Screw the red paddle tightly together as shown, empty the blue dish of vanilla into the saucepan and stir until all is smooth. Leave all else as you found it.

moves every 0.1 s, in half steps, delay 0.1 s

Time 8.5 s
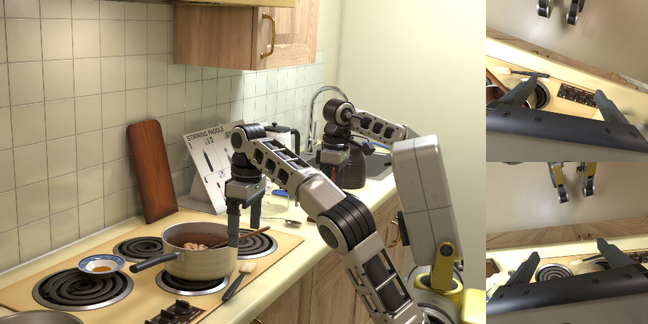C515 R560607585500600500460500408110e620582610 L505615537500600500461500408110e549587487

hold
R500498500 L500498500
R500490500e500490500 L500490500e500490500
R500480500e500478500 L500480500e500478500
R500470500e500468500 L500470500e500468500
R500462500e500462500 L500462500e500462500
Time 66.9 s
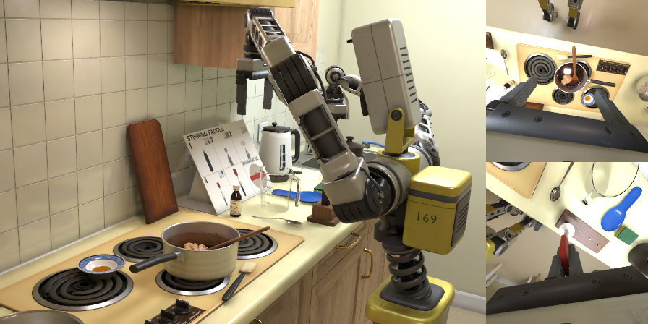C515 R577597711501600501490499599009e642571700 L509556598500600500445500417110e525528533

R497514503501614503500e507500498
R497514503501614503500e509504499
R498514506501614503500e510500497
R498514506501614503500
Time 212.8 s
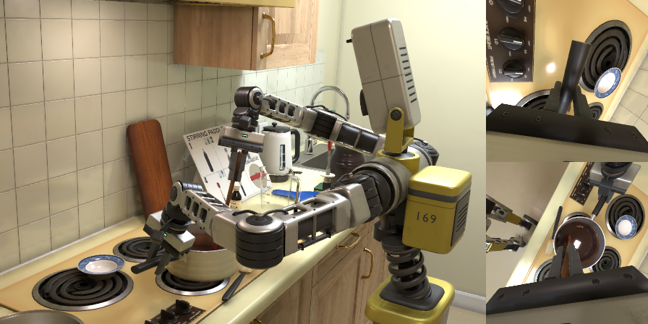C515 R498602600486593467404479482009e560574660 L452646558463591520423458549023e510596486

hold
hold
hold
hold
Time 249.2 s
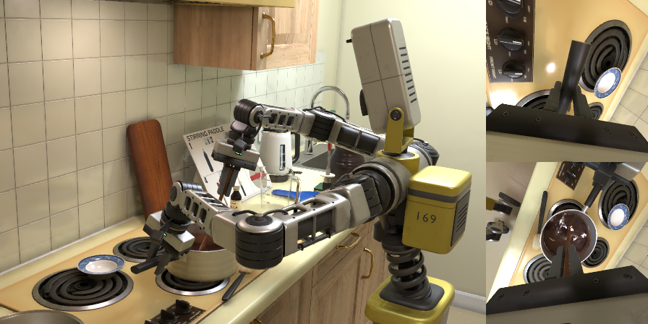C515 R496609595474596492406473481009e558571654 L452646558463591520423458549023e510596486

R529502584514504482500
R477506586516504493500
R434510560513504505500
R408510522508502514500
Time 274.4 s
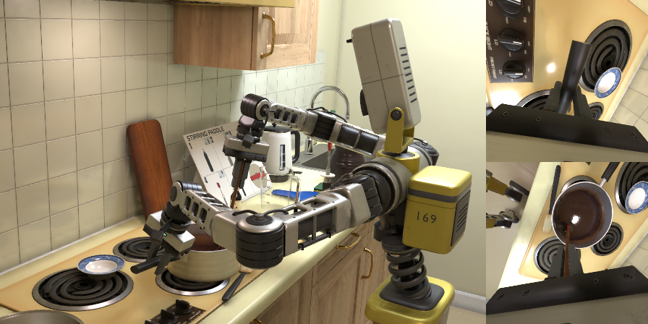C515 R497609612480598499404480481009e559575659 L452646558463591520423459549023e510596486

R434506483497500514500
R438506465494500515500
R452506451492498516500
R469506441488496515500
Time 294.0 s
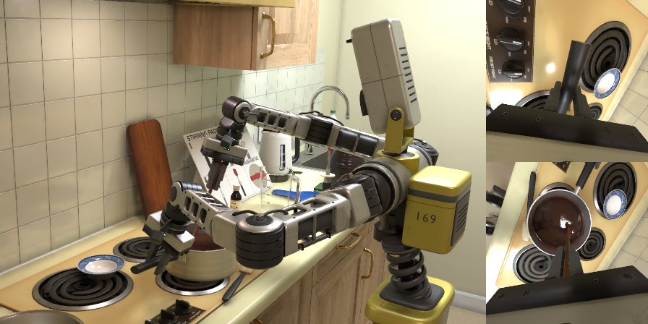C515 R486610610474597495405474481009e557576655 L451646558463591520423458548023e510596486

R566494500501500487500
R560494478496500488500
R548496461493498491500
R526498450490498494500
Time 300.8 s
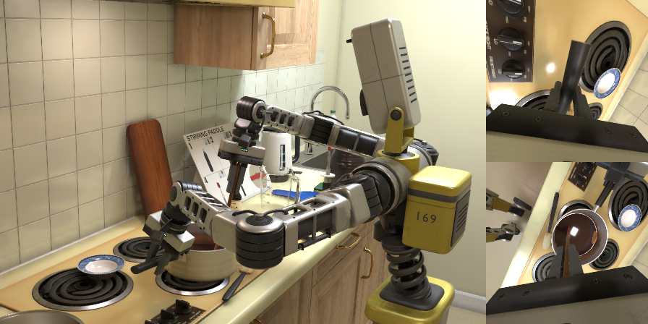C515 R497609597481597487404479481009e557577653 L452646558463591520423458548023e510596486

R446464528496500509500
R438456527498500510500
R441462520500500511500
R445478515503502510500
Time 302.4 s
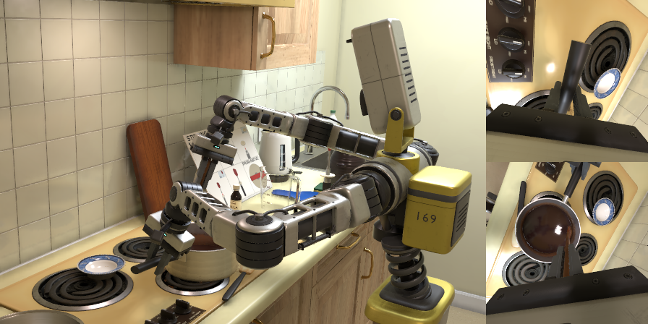C515 R476609605469594487407467482009e554577645 L452646558463591520423458548023e510596486

R513508501
R520506497500500496500
R527504498498500493500
R532502495499500491500
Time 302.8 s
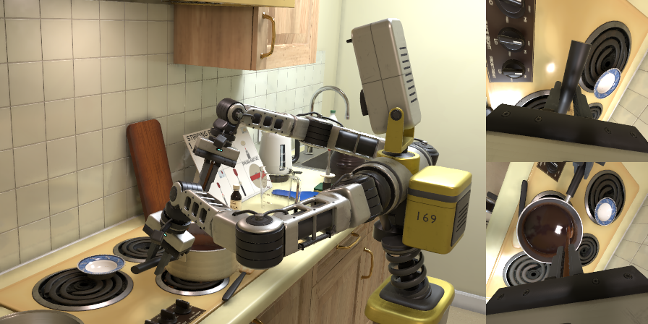C515 R478610604469594487407467482009e555577649 L452646558463591520423458548023e510596486

R536502497500500489500
R536502497500498489500e502508511
R535500499498498489500
R534500496498500489500
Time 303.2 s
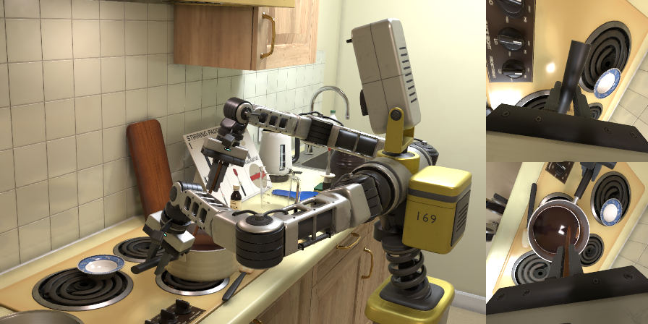C515 R485610604472595486406470481009e556578653 L452646558463591520423458548023e510596486

R532502495500500489500
R527504496500498489500
R520504499
R511504500501500492500
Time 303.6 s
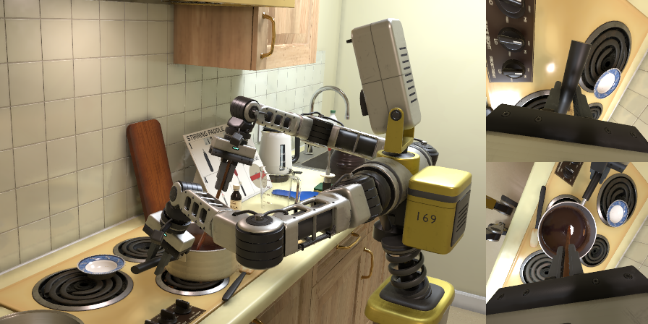C515 R490609603475596486406473481009e557578655 L452646558463591520423458548023e510596486

hold
hold
hold
hold
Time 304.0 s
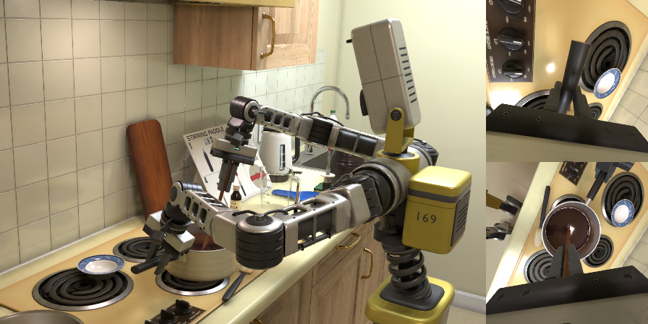C515 R491610603478597486405476481009e557578654 L452646558463591520423458548023e510596486

hold
hold
hold
hold
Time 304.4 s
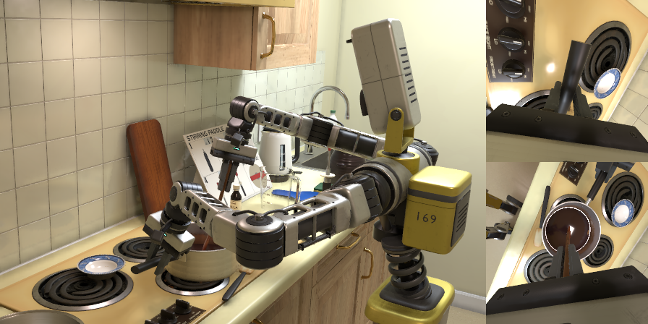C515 R491610603478597486405476481009e557578654 L452646558463591520423458548023e510596486

hold
hold
hold
hold
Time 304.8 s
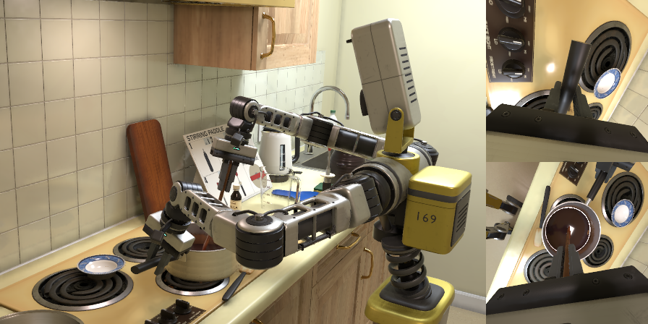C515 R491610603478597486405476481009e557578654 L452646558463591520423458548023e510596486

hold
hold
hold
hold
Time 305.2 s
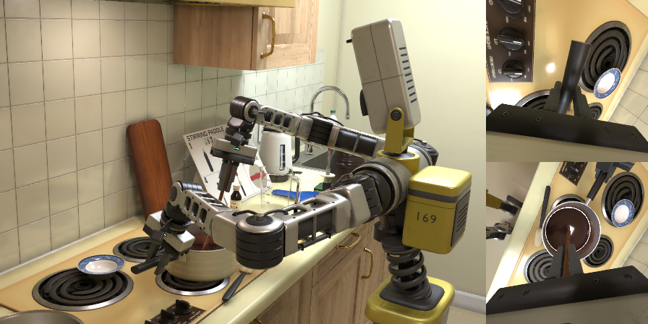C515 R491610603478597486405476481009e557578654 L452646558463591520423458548023e510596486

hold
hold
hold
hold
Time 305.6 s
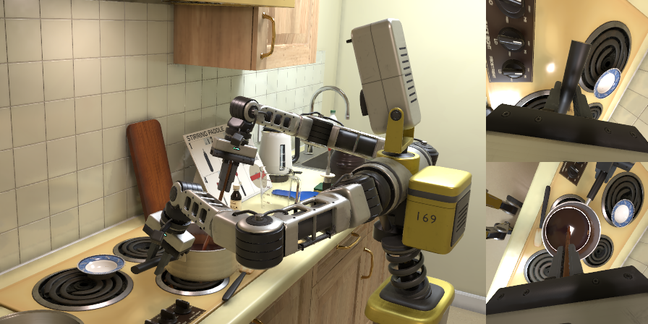C515 R491610603478597486405476481009e557578654 L452646558463591520423458548023e510596486

hold
hold
hold
hold
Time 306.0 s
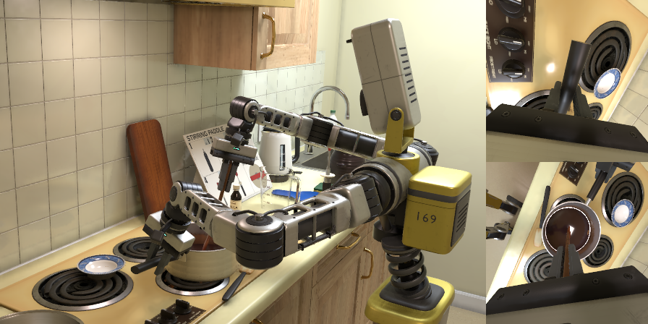C515 R491610603478597486405476481009e557578654 L452646558463591520423458548023e510596486

hold
R516498487497498497500
R525498473493498495500
R509500461490498498500
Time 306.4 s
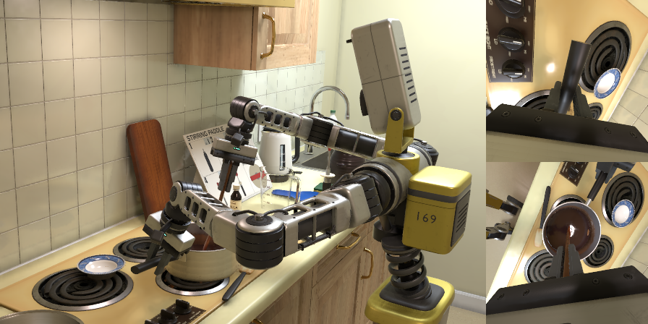C515 R493609601480597485405477481009e557578654 L452646558463591520423458548023e510596486

R481502454490498503500
R460504461493498506500
R446504479496500509500
R445504498500502511500
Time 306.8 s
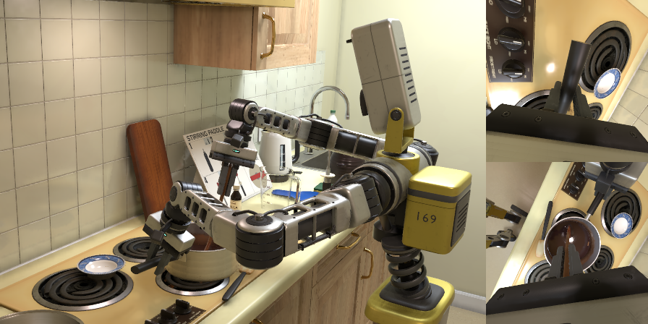C515 R488610593478595479405474481009e554579646 L452646558463591520423458548023e510596486

R449504510503502510500
R456504524503502508500
R465502534506502507500
R480500540507502505500
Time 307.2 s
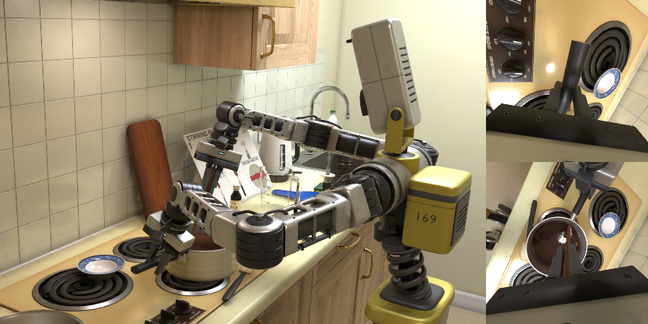C515 R478611596472594481407469482009e553578642 L452646558463591520423458548023e510596486

R490500543507502503500
R501500548508504501500
R510498545509502499500
R523496541508502497500
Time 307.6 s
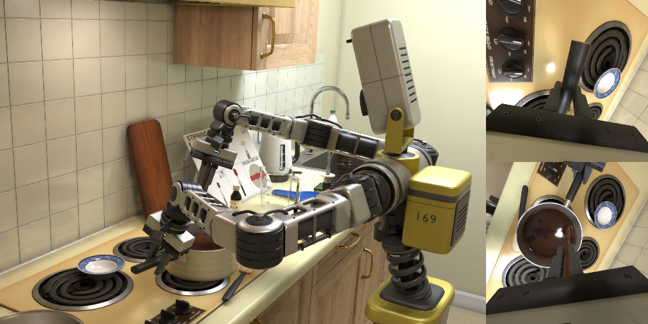C515 R476611605470594486407468482009e554578647 L452646558463591520423458548023e510596486

R532496534507502494500
R541496527505502491500
R548496521504500491500
R556496511502500490500
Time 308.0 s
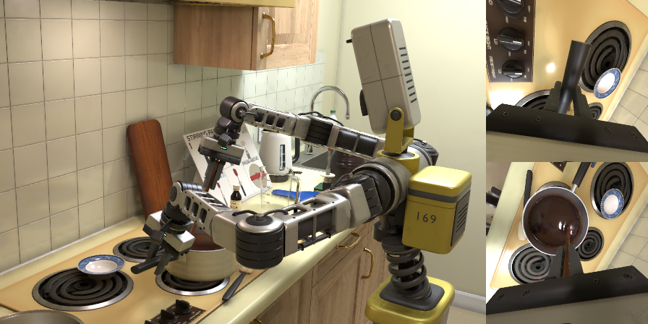C515 R484610612473596491406472482009e557577655 L452646558463591520423458548023e510596486

R560496500501500487500
R561496487499498487500
R557496475496498488500
R545498462494500489500
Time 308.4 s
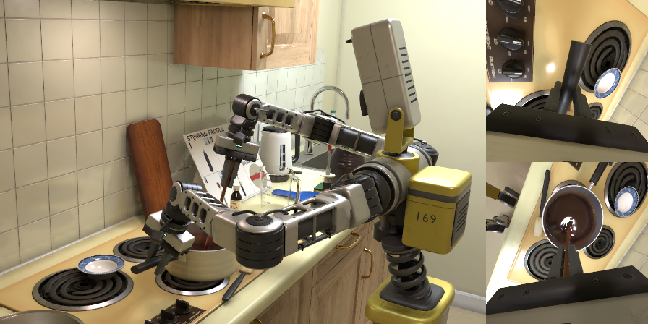C515 R496609610479597490405477481009e560577661 L452646558463591520423458548023e510596486

R530498451492498488500
R507502443491498490500
R486504443489498496500
R465506452490498503500
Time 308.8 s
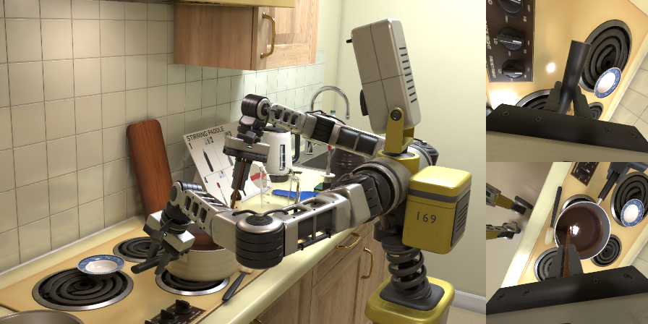C515 R500609600482597484404480481009e557578656 L452646558463591520423458549023e510596486

R448504469493498508500
R440504489498500510500
R440504511502502511500
R451504532506502511500
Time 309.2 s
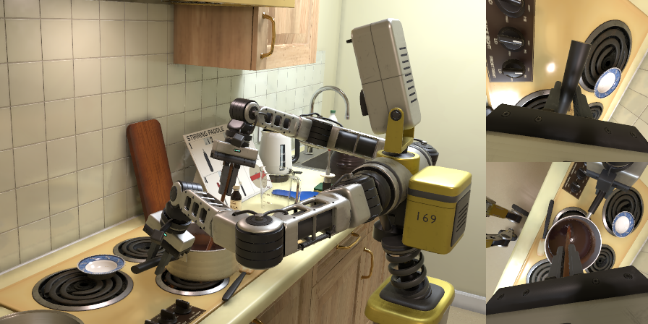C515 R489610595478596481405475482009e555578648 L452646558463591520423458548023e510596486

R466502549508502507500
R489500556510502502500
R512498556509504499500
R533496547508502495500
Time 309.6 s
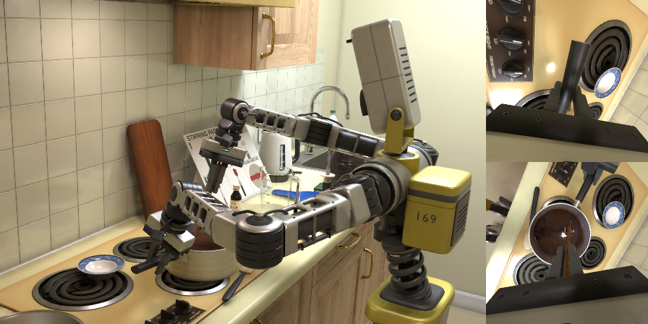C515 R484610605475596487406472481009e556577652 L452646558463591520423458548023e510596486

R548496536507502492500
R558494516504500489500e514502536
R561494498501500487500e512508528
R556496479496498488500
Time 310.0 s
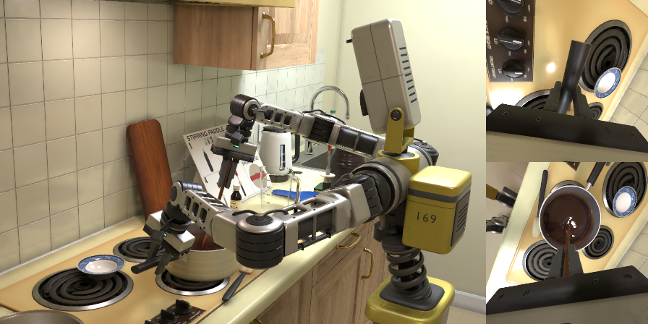C515 R494609611479597491404478481009e559577661 L452646558463591520423458548023e510596486

R549498461492498486500
R531500448490498487500
R512504440487496489500
R488506442488496491500
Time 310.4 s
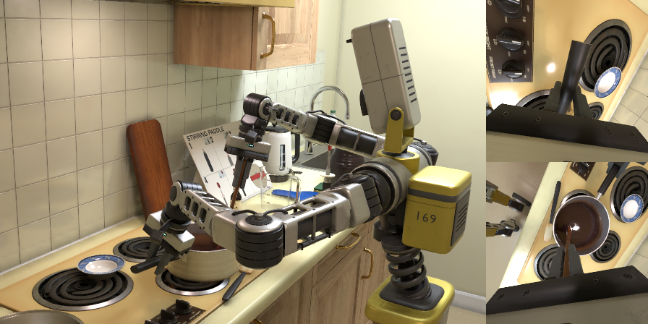C515 R501608603481597486404478481009e559578659 L452646558463591520424459549023e510596486

R468506449489498496500
R450506463492500505500
R442506479496500511500
R438506499499500513500
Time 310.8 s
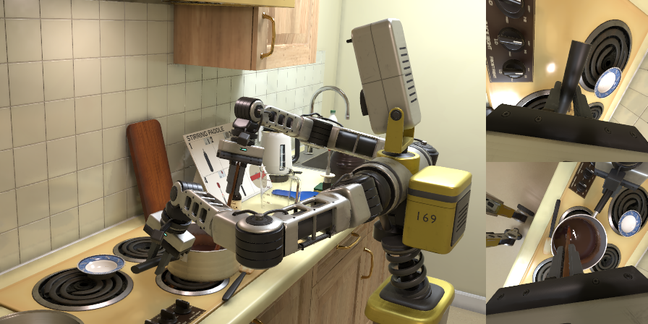C515 R494609594481596480404477482009e555579650 L452646558463591519423459549023e510596486

R440504515504500512500
R452504535507502509500
R468502548509504505500
R491500557510504502500
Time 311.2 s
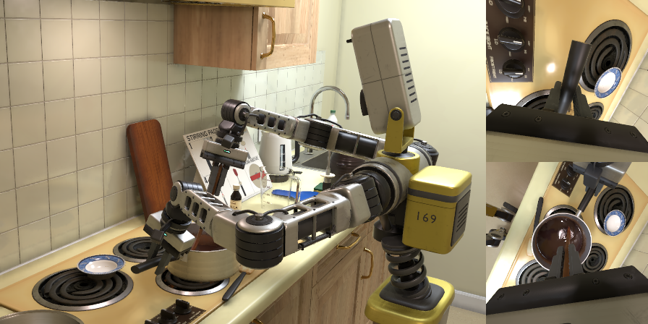C515 R483611599475595483406472481009e554578647 L452646558463591520423459549023e510596486

R512498556511502500500
R533496547508502497500
R548494536505502491500
R559494519504500489500
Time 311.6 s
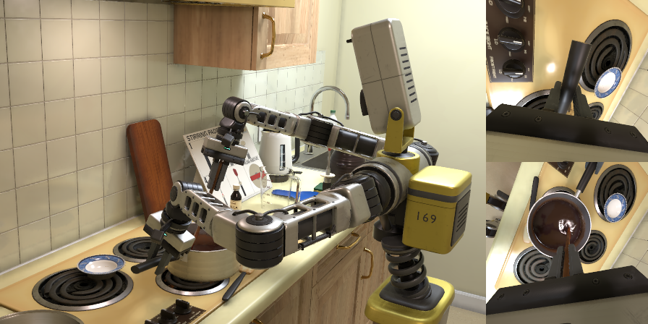C515 R487610610475596489405474482009e557577656 L452646558463591520423459549023e510596486

R561494502501500487500
R555496481496498488500
R544498464493498491500
R529500449490498492500
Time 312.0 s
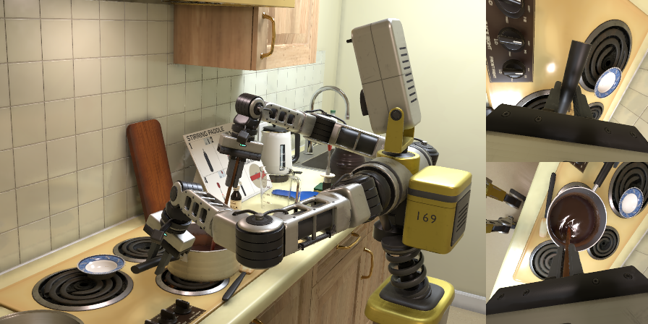C515 R498609609481598489404479481009e560577661 L452646558463591520423458549023e510596486

R512502447488498491500
R497504454490496492500
R490504466493498495500
R490502481
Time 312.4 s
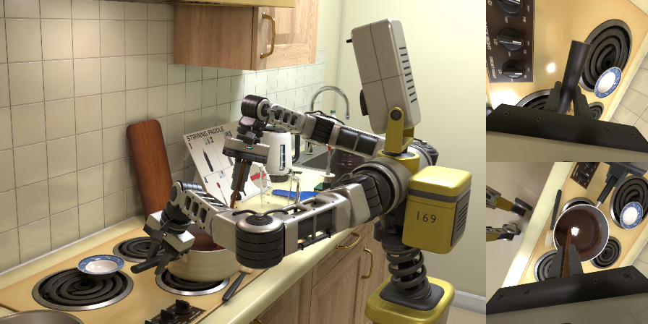C515 R499609599482597484404479481009e557578656 L452646558463591520424458549023e510596486

hold
R498500499498500499500
hold
hold
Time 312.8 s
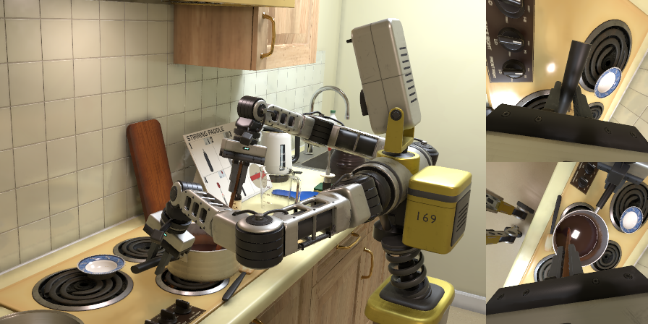C515 R499609598483597482404480482009e557578656 L452646558463591520423458549023e510596486

hold
hold
hold
hold
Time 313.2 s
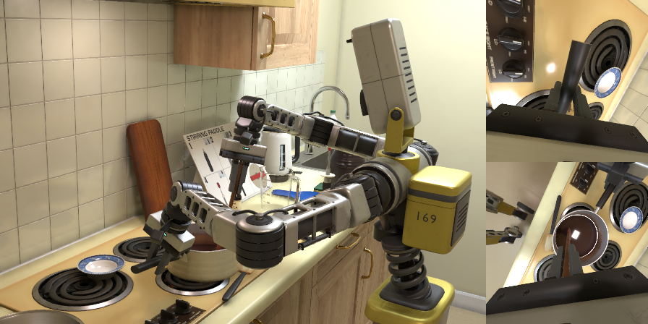C515 R498609598483597482404480482009e557578656 L452646558463591520423458549023e510596486

hold
hold
hold
hold
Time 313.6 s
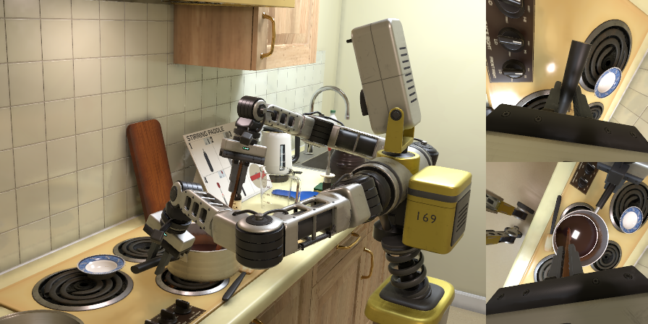C515 R498609598483597482404480482009e557578656 L452646558463591520423458549023e510596486

hold
hold
hold
hold
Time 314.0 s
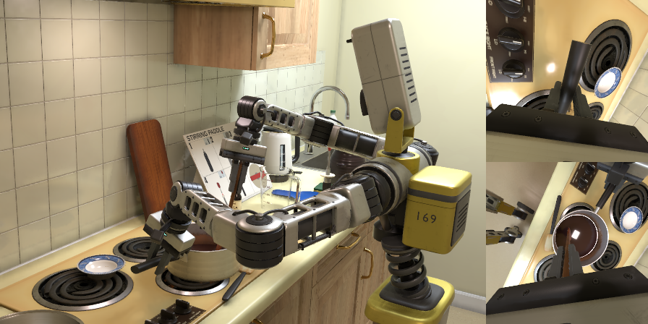C515 R498609598483597482404480481009e557578655 L452646558463591520423458549023e510596486

hold
hold
hold
hold
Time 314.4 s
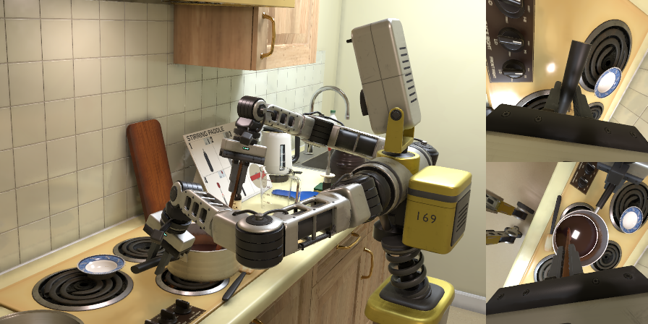C515 R498609598483597482404480481009e557578655 L452646558463591520423458549023e510596486

hold
hold
hold
hold
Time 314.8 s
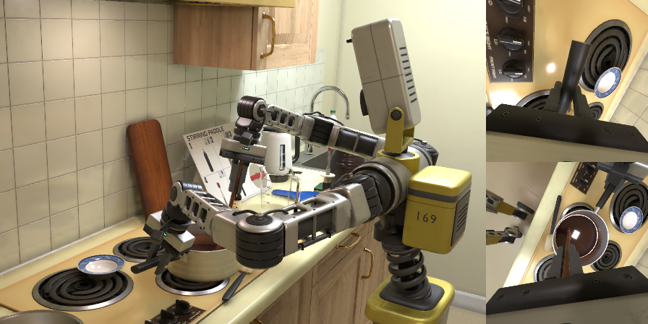C515 R498609598483597482404480481009e557578655 L452646558463591520423458549023e510596486

hold
hold
hold
hold
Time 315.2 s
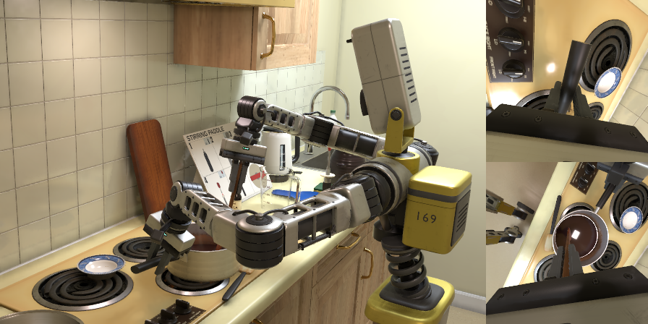C515 R498609598483597482404480481009e557578655 L452646558463591520423458549023e510596486

hold
hold
hold
hold
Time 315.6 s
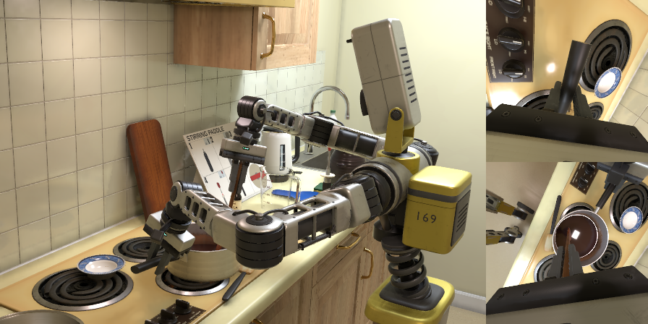C515 R498609598483597482404480482009e557578656 L452646558463591520423458549023e510596486

hold
hold
hold
hold
